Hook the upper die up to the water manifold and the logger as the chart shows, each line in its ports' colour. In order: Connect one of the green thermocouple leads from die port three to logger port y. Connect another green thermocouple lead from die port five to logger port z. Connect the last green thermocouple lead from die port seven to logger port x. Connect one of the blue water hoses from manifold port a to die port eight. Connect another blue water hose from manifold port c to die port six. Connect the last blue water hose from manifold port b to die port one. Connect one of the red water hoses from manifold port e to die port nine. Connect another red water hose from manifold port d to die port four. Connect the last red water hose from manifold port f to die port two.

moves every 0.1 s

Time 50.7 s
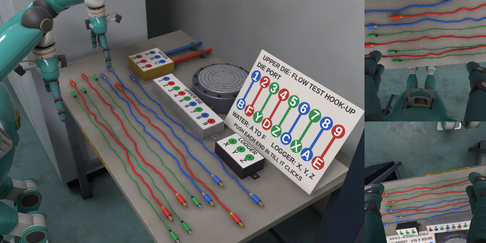C540 R413666473499600500459499591126t500425646i512574647m488574647e370640420 L429681562501600500541499409126t500575645i512426647m488426647e375656603

hold
R500498500 L500498500
R499493500e496491501 L499492500e500495499
R498485499e494483501 L499484499e500488498
R498479499500500499500e494478500 L499477499500500499500e498482497
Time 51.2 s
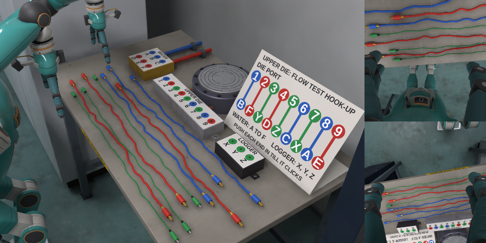C540 R413661472500600500459500591126t500425646i512574647m488574647e369637421 L429676562501600500541499409126t500575645i512426647m488426647e375653602

R499475499e495476502 L499474500e497478494
R499472500e495475503 L499472500e496476493
R499475500e495475501 L499475500501500499500e496477494
R499478500501500499500e495476499 L499478500e496478496
R499479499e494476499 L499478499e496478495
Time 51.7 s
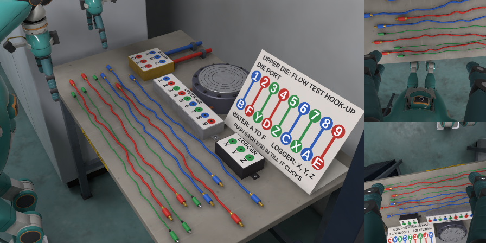C540 R412647472501600501459499591126t500425646i512574647m488574647e366624421 L428662562502600501541500409126t500575645i512426647m488426647e373641599

R499478499e494475500 L499478499e495477494
R499478499e495474501 L499477499e494476493
R499479500e494474500 L500478500e494477493
R499479500e494473500 L500478500e493477492
R499479500e494473500 L500479500e492476491
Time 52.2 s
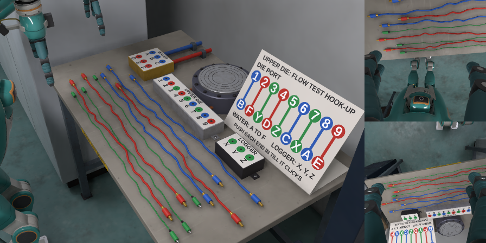C540 R411636472501600501459500591126t500425646i512574647m488574647e363610422 L428649561503600501541499409126t500575645i512426647m488426647e370628595

R500480500e494473500 L500481500e491477489
R501481500e495474501 L501484500e491479485
R503485500e497475501 L502488501e491482482
R504493501500500501500e499480502 L503496502499500501500e493489482
R505500502500500502500e502490503 L504503502499500502500
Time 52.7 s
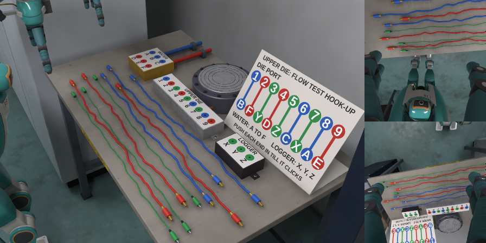C540 R412628472500600501459499591126t500425646i512574647m488574647e361596422 L428643562502600500541499409126t500575645i512426647m488426647e365618587

R504504502e505499503 L504507502
R502502501
R499496500500500499500
L497495498
R498499499
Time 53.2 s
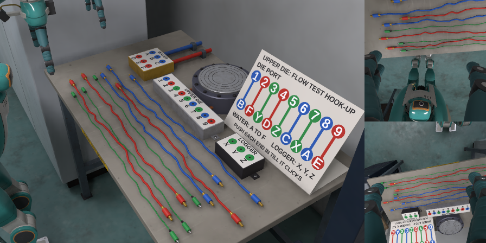C540 R413629473499600500459500591126t500425646i512574647m488574647e362596424 L429644562501600500541500409126t500575645i512426647m488426647e366619585

B501498501
B503494502
B505488503
B507484504
B509480506
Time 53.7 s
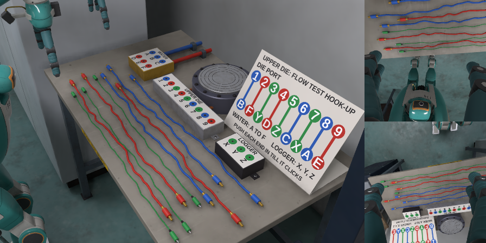C540 R418629470499600500458500591126t500425646i512574647m488574647e366596421 L433644559501600500542499409126t500575645i512426647m488426647e369619583

B511476507
B513472509
B515469509
B516467510
B516465510
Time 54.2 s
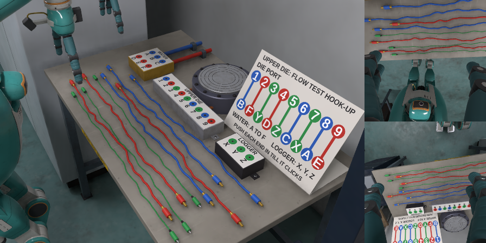C540 R433629462499600500455500589126t500425646i512574647m488574647e382596412 L445644552501600500545499411126t500575645i512426647m488426647e379619574

B517463511
B518462511
B518462512
B517463511
B517464511
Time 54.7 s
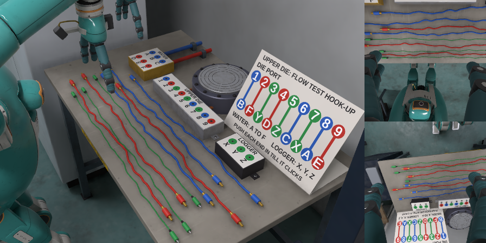C540 R452629452499600500451500587126t500425646i512574647m488574647e403596400 L460644543501600500548500413126t500575645i512426647m488426647e393619562

B516465510
B515467510
B514470509
B513473509
B511476507
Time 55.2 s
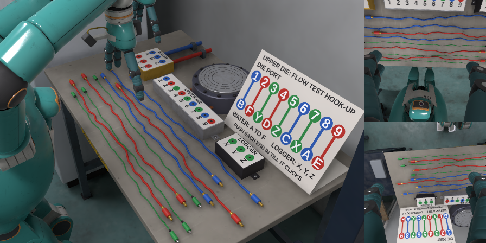C540 R467629446499600500449499586126t500425646i512574647m488574647e421596391 L472644537501600500551500414126t500575645i512426647m488426647e406619553

B509480506
B508484505
B506488504
B503493502
hold
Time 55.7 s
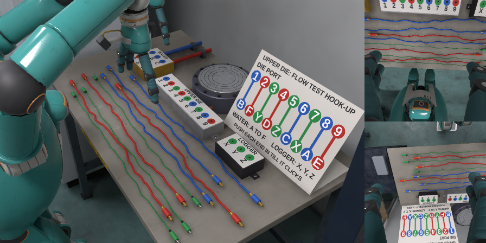C540 R475629443499600500447499585126t500425646i512574647m488574647e430596387 L478644533500600500553500415126t500575645i512426647m488426647e412619548

hold
hold
hold
hold
hold
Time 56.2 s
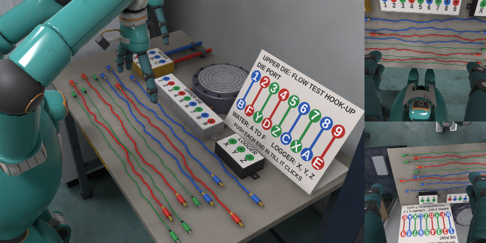C540 R474629443499600500447500585126t500425646i512574647m488574647e430596387 L478644534501600500553500415126t500575645i512426647m488426647e412619549

hold
hold
R505509491511512505500t500506500i500494500m500494500 L504502503493496494500t500494500i500506500m500506500e492500520
R510517481522524510500t500512500i500488500m500488500 L509504506486493488500t500488500i500512500m500512500e485503539
R510520480525527512500 L508504508483491487500t500488500i500512500m500512500
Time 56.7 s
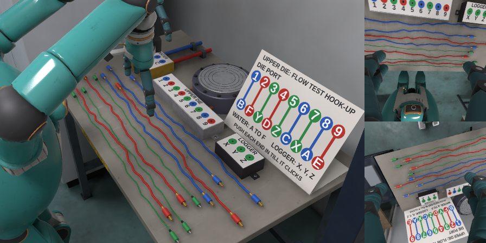C540 R477633438493597521469477592115t500433646i512565647m488565647e432602378 L480645535512599488557483420116t500567646i512434647m488434647e409619556

R507514492522522512500t500510499i500490499m500490499 L499503509484490491500t500490500i500511500m500511500
R504508503519517511500t500507500i500489500m500489500 L490503512484489495500t500493500i500511500m500511500
R503506508517514511500t500506500i500489500m500489500e504525481 L483504515484487497500t500494500i500511500m500511500
R505509509517512511500t500505500i500488500m500488500e496515486 L478507518482484498500t500495500i500511500m500511500
R507511507517511511500t500506500i500489500m500489500 L475509520480481500500t500494500i500511500m500511500
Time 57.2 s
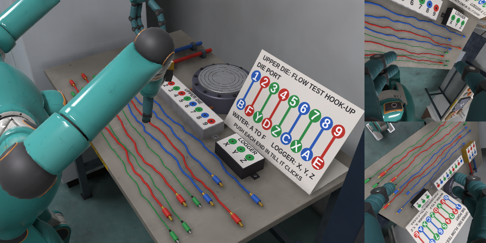C540 R479638440486583554501446584091t500443646i512551647m488551647e436619362 L475647541525591466570459442091t500557646i512449647m488449647e396627580

R509513506517508510500t500507500i500489500m500489500 L474510522480479502500t500493500i500511500m500511500
R510515505516506508500t500508500i500488500m500488500 L475511523480478503500t500492500i500511500m500511500
R510517504516504506500t500509500i500488500m500488500 L476511522480478504500t500491500i500512500m500512500
R510517503515503504500t500509500i500488500m500488500 L477512522480477505500t500491500i500512500m500512500
R510518502515503503500t500509500i500488500m500488500 L478512521480477505500t500491500i500512500m500512500
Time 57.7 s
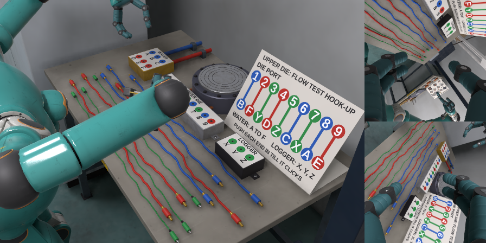C540 R485646442484558580519423560060t500455646i512533647m488533647e431621359 L461653553540574446587451498061t500545646i512467647m488467647e372638599

R510519501514503501500t500509500i500488500m500488500 L478512521479477505500t500492500i500512500m500512500
R510519501513503500500t500511500i500488500m500488500 L479513521479477506500t500489500i500513500m500513500
R510519501513504500500t500512500i500493500m500493500 L480514520479478506500t500488500i500511500m500511500
R510521501512505499500t500512500i500494500m500494500 L480513520479478505500t500488500i500506500m500506500
R510521501511506498500t500513500i500496500m500496500e499508495 L480514520479477505500t500487499i500504499m500504499
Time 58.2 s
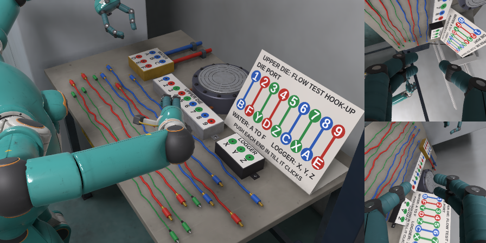C540 R492656443492538592522410539032t500471646i512520647m488520647e430624357 L450660564558556441580470551031t500529646i512481647m488481647e347645605

R509520501510507498500t500507499i500498499m500498499 L480514519479477506500t500495499i500503499m500503499
R509520501509508497500t500510497i500491497m500491497 L481515518479478506500t500490497i500509497m500509497
R509520501507509497500t500505500i500499500m500499500 L482515518479478505500t500495500i500501500m500501500
R508520501505510497500t500508498i500494499m500494499 L483516518479477505500i500499501m500499501
R508520501504511497500t500498501i500503501m500503501 L484516518479477505500t500500501i500497501m500497501
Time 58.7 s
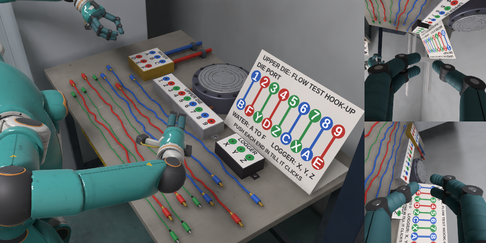C540 R497667443509525596521405522015t500483644i512515646m488515646e430627355 L441668575577542451552505586018t500520645i512484646m488484646e323644602

R509521502502512497500t500500501 L485516517479477504500t500499501i500498501m500498501
R509521502500513498500i500503501m500503501 L487518517479476504500t500499500
R509520502498514498500 L489519517478475505500i500499500m500499500
R510520502496515498500 L491519517478474505500
R510520502493514499500 L493520518479474505500
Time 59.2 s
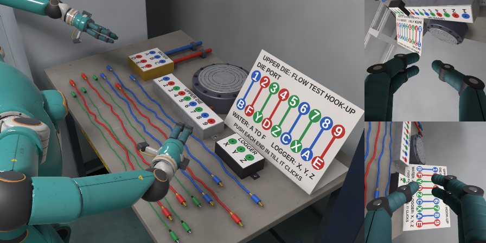C540 R503678443534527590523405520019t500482646i512517647m488517647e429629354 L436677585591534476507544589019t500519645i512483647m488483647e311638596

R511520502491514500500 L494520518480473505500
R511520503490515501500 L494520518481472506500
R511521503488515502500 L493521519482472507500
R512521502487514502500 L491520520483472509500
R513520502486514503500 L489520519484473511500
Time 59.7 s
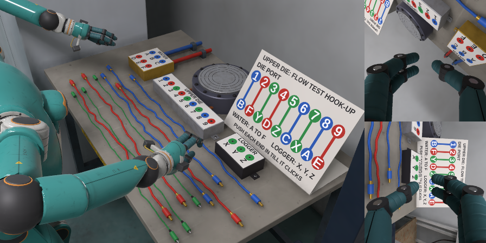C540 R509690444554546571533411532019t500482646i512517647m488517647e432631354 L431689596590543510460569560019t500519645i512483647m488483647e309637595

R513520502486515504500 L487519518485473513500
R511521502485515505500 L485519517485473515500
R509519502485515506500 L484519514485475516500
R507519500484514509500 L483518513485476517500
R505518500484512511500 L482518513485477519500
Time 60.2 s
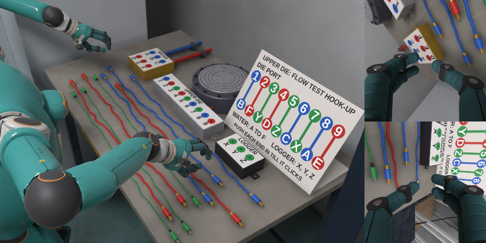C540 R514701444560569540554428544018t500482646i512517647m488517647e445634359 L422700605562572530422561514019t500519645i512483647m488483647e313640598

R503518499483510514500 L482519512484479519500
R502518499483508517500 L483520512483480519500e520512511
R501519499483506520500 L483521512483480519500e522512510
R501518499485505522500 L485521511483481518500e523512509
R501516499487503522500 L487520510483482517500e523515509
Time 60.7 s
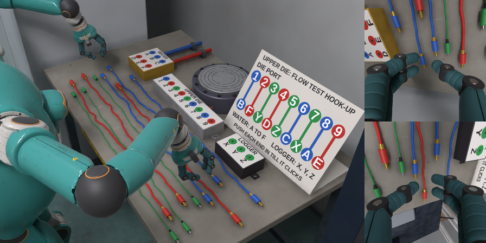C540 R514711443533594511579466551018t500482646i512517647m488517647e462641370 L413710610524595519410529468019t500519645i512483647m488483647e323647603

R501514499489502522500 L490516509484484516500e523515508
R500516499491502521500 L492517507485487514500
R504505500494501517500 L496507508490489510500
R504507499496500513500 L497509505493493508500
R504504500498500508500 L500506504496497505500
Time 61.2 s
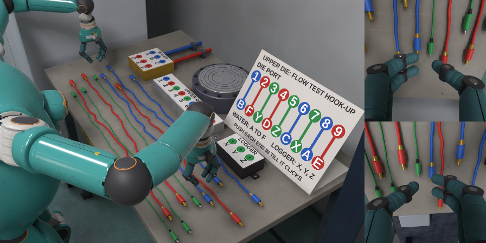C540 R514717443502600500585498552018t500482646i512517647m488517647e473647381 L409717613501600500415501448019t500519645i512483647m488483647e333653606

R503501500
R501500500500500501500 L500501501
hold
hold
R495511499 L498510497
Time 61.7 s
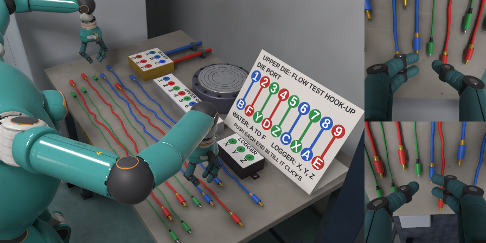C540 R514717443500600500585500552018t500482646i512517647m488517647e474648382 L409718614500600500415500447019t500519645i512483647m488483647e334654606

R491521498 L495519494500501500500
R488526497500501500500 L494523492
R489524498 L495523493
R493527499 L497526496
R498528500 L499528498
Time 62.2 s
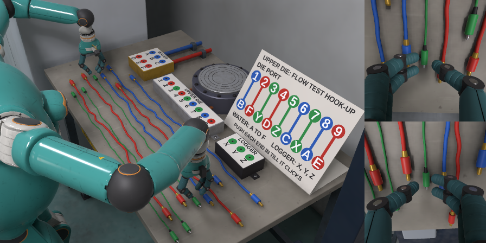C540 R509731442500600500586500552018t500482646i512517647m488517647e474652381 L407731611500600500415500448019t500519645i512483647m488483647e333658606

R500523500 L500524500
R500516500 L500516500
R500512501 L499511500
R500510500 L500510500
R500506500 L500507500
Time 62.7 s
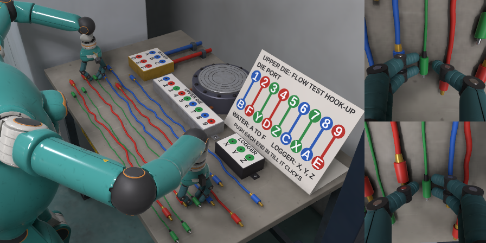C540 R509738442500600500586500552018t500482645i512517647m488517647e475655382 L407738611500600500415500448019t500519645i512483646m488483646e334661606

hold
Rt500499500
hold
Lt500500501
Rt500498501
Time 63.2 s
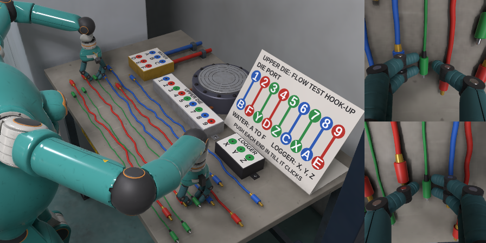C540 R509739442500600500586500552018t500482645i512517646m488517646e475656382 L407738611500600500415500448019t500519645i512483646m488483646e334661606

Rt500503501i500495500m500495500 Lt500496500i500504500m500504500
hold
Rt500504500 Lm500504500
Rt500505500i500495500m500495500 Lt500496500i500504500m500504500
Ri500495500m500495500 Li500504500m500504500
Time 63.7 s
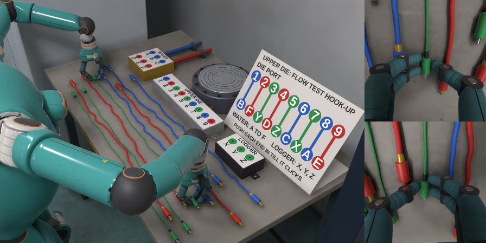C540 R509738441500600499586501552010t500484645i512512647m488512647e475656382 L407738610500600500414500448012t500516645i512487646m488487646e334661606

Rt500499500i500495500m500498500 Lt500501500i500504500m500504500
Rt500506498i500496498m500496498 Li500501500m500504500
Rt500517492i500489494m500488494 Lt500495498i500503499m500503499
Rt500528485i500482490m500481490 Lt500482493i500510495m500510495
Rt500529484i500481490m500480490 Lt500472487i500518492m500517492
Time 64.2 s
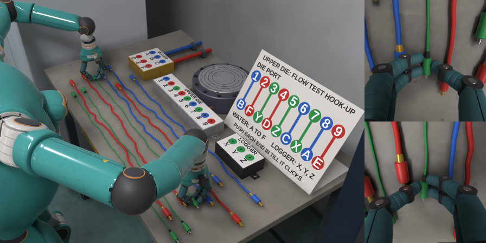C540 R509739442500600499586500552006t500486644i512509646m488509646e475656382 L407738611500600500414500448009t500516644i512489646m488490646e334661606

Rt500527485 Lt500472485i500520490m500519490
Lt500474486
Ri500481490m500480490 Lm500520490
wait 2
R501494501 L501496499
R501484502 L502486499
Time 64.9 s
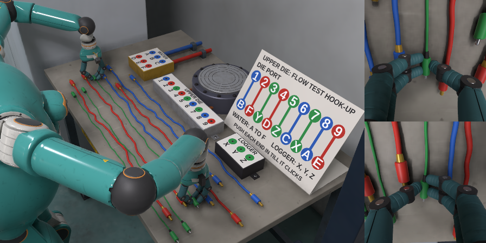C540 R509737442500600500586500552005t500487644i512509645m488509646e475655382 L407737610500600500414500448007t500513644i512489646m488490645e334661606

R502472503501501500500t500524487i500482491m500482491 L504473498499500500500
R501465502501502501500t500518492i500487494m500486494 L505465497497498500500
R502459503503507503500 L506458496493494499500e502484499
R505454504506512505500 L508454496489490498500
R507452504508516507500 L510452495485487498500
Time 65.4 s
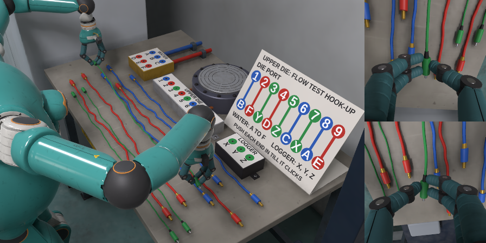C540 R511715444496600507592501540006t500486645i512509645m488510646e472648380 L410715608503599488420495440007t500513644i512489646m488490645e334654606

R506453503509517509500 L511454494481485498500
R507453504511517509500 L512454493479485497500
R508453504512517509500 L512455493478485497500
R509456505512516510500 L515457493477486496500
R510458507512515510500 L518460493476488495500
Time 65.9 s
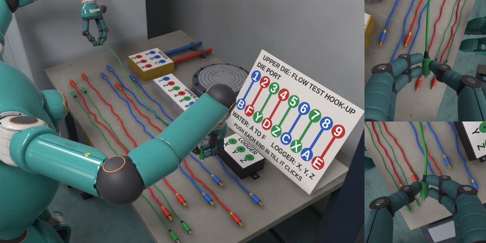C540 R515690447486594531599511511006t500486645i512509645m488510646e470643378 L418690603517586453437472427007t500513644i512489646m488490645e337652606

R513461511513514509500 L523463493476490495500
R516464514513512507500e503494507 L528467492476491494500
R518469517513510506500e506497511 L535471491478492493500e523506501
R521473520513510505500 L540475490480492492500
R523479522513509503500 L545480490482493491500
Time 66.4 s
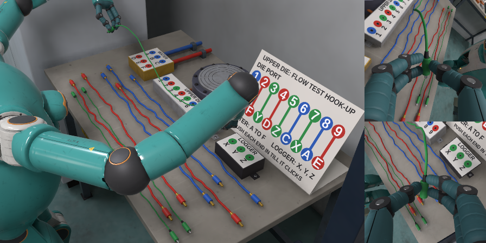C540 R524672456485581556597522495006t500486645i512509645m488510646e473642383 L436673598535558427443451434007t500513644i512489646m488490645e349655607

R525483525513508502500 L548485490484493490500
R526488528513507500500 L551490489487492490500
R527492530513507499500 L554493489489490489500e527521495
R528497530513508497500t500521489i500485493m500484492 L556498489492489488500
R528501530513508496500t500524487i500483491m500482491 L556502490494487487500
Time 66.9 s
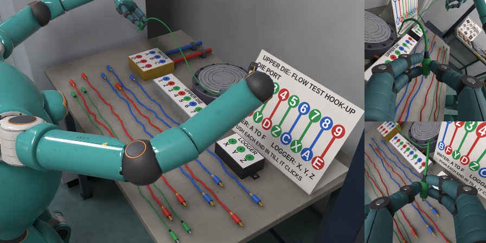C540 R539667472495566575597522487006t500487645i512509645m488510646e479646393 L465668592556533424444448436007t500513644i512489646m488490645e364664604

R527505529514508494500t500526485i500481490m500480490 L556505489497485486500
R525508529514508493500i500480490e505513507 L555509488499483485500
R522512527514508492500 L552513487501481485500
R519516524514509491500 L547517486502479486500
R514524519513510491500 L539525485503477487500
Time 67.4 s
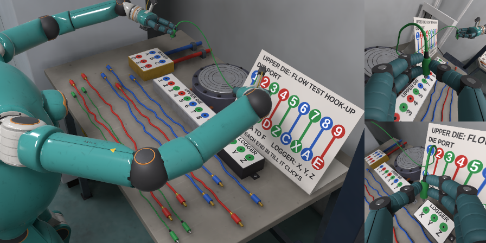C540 R552672485513548587596514478005t500487644i512509645m488510646e482654396 L491672586581516444454459421007t500513644i512489646m488490645e371676600

R508528514512511491500 L529529484504477488500e493525497
R501533507511512491500 L515533484505477489500e487518500
R495536501510513490500 L503535484506478489500e486506503
R490537496508515490500 L493536485507479490500
R488537494508516490500t500521490i500484493m500484493 L488537488508480492500
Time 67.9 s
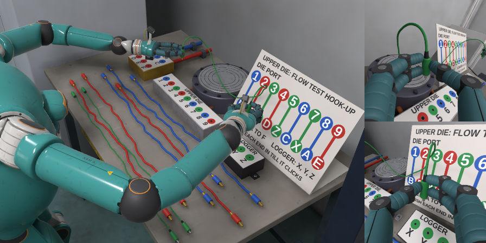C540 R552691488544526586589501454005t500487644i512509645m488510646e477667385 L498691578599501486486476404007t500513644i512489646m488490645e367682601

R487538493508518490500t500518491i500487494m500486493 L486537490509478494500
R487539493507520490500t500519490i500485493m500485493e495513493 L487539492510475497500
R489535494507521490500t500519491i500486493e499517501 L490536494510472500500
R492534496505521491500i500485493e501526510 L492534495509470504500
R495527498504520492500i500486494m500486494e502528515 L495527496507472506500
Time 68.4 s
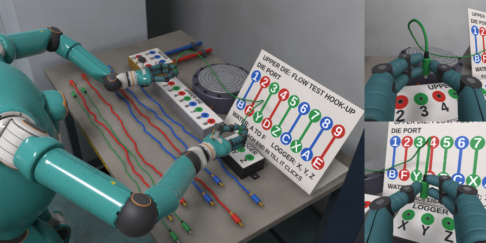C540 R547709484572509569569493428005t500487644i512509646m488510646e474676383 L492709576596498528527492404007t500513644i512489646m488490645e375686597

R497523500502518494500 L498522497506476507500t500476487i500521490
R498520503500513497500t500518491 L500519497503483507500
R499511506499508498500 L502510496501490504500
R499505505m500485493 L502504497500495502500
R499502502500501500500 L501502499
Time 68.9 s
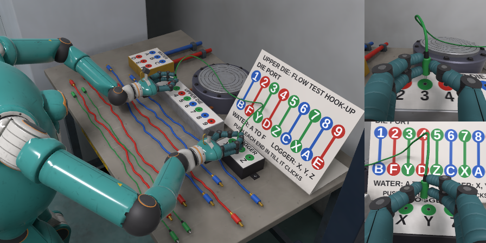C540 R546717485585504553553488416006t500487644i512509646m488510646e475686390 L492717575585505552553501415007t500514644i512489646m488490645e385693588

hold
R500500500
R501501500
R505507498 L502503502
R509513496499500500500 L504506503501500500500
R508513496 L503508502
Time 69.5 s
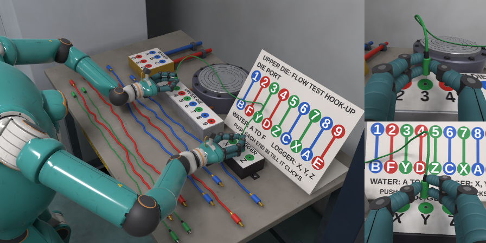C540 R548720484585504553553488416006t500487644i512509646m488510646e475687391 L493718575585504552552501415007t500514644i512489646m488490645e385694587

R504509498 L501507501
R500506500 L500506500
R500505500 L500505500
R500505500 L500505500
R500505500 L500506500
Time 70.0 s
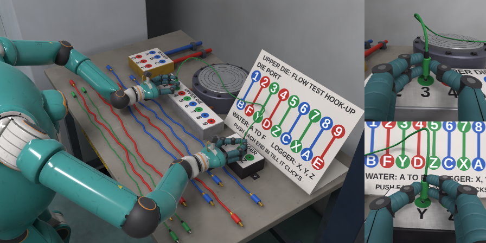C540 R549724484585504553553488416005t500487644i512509646m488510646e475690391 L493722576585504553553501415007t500514644i512489646m488490645e385696586

R500507500 L500507500
R500509500t500520490i500485493m500484493 L500508500
R500511500t500522489i500483492m500482492 L500509500
R500512500t500525486i500481490m500480490 L500511500
R500513500499500501500t500526486i500479490m500479490 L501511500
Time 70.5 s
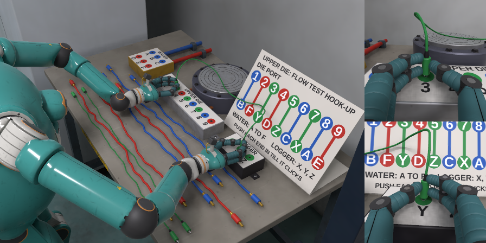C540 R549725484585503553552488416005t500487644i512510646m488510646e474691392 L493724575585503553553501415007t500514644i512489646m488490646e385697585

R500513500 L501511500
hold
R501509500
hold
hold
R501505500t500524487i500481490m500480490
